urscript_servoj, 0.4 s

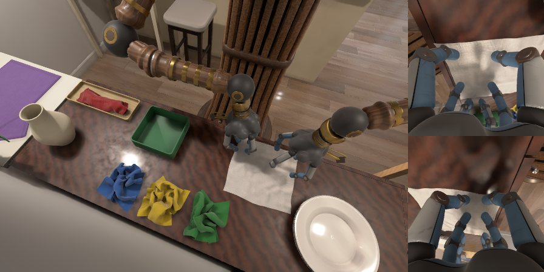R joints 35 52 -114 117 38 -75 -46, 445 81 39, 12 25 -96, -74 67 8, 43, tips 0 -32 179, 31 0 179, 0 31 178, -31 0 178. L joints 71 78 -132 126 51 -54 -69, 453 256 42, 10 -19 -98, 75 66 -5, 94, tips 0 57 178, 61 0 179, 0 -57 179, -57 0 179. Torso joints 453. Base. Camera 818 41 745, -44 -15 -88, -36 93 2
servoj([0.6102, 0.9009, -1.9858, 2.0450, 0.6661, -1.3159, -0.7947]) # right
rq_move(199) # right
set_thumb([0.000, -0.032, 0.179]) # right
set_index([0.031, 0.000, 0.179]) # right
set_middle([0.000, 0.031, 0.178]) # right
set_ring([-0.031, 0.000, 0.178]) # right
servoj([1.2324, 1.3616, -2.3003, 2.1993, 0.8906, -0.9345, -1.2032]) # left
rq_move(132) # left
set_thumb([0.000, 0.057, 0.178]) # left
set_index([0.061, 0.000, 0.179]) # left
set_middle([0.000, -0.057, 0.179]) # left
set_ring([-0.057, 0.000, 0.179]) # left
set_torso([0.453])
set_base([0.000, 0.000, 0.0000])

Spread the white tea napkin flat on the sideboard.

servoj([0.5497, 0.9234, -1.9117, 1.9644, 0.7736, -1.3254, -0.8567]) # right
rq_move(182) # right
set_thumb([0.000, -0.037, 0.179]) # right
set_index([0.036, 0.000, 0.179]) # right
set_middle([0.000, 0.036, 0.179]) # right
set_ring([-0.037, 0.000, 0.179]) # right
servoj([1.1786, 1.3669, -2.2577, 2.1299, 0.9998, -0.9447, -1.2131]) # left
rq_move(150) # left
set_thumb([0.000, 0.051, 0.178]) # left
set_index([0.053, 0.000, 0.178]) # left
set_middle([0.000, -0.050, 0.178]) # left
set_ring([-0.050, 0.000, 0.178]) # left
set_base([0.000, 0.000, 0.0004])
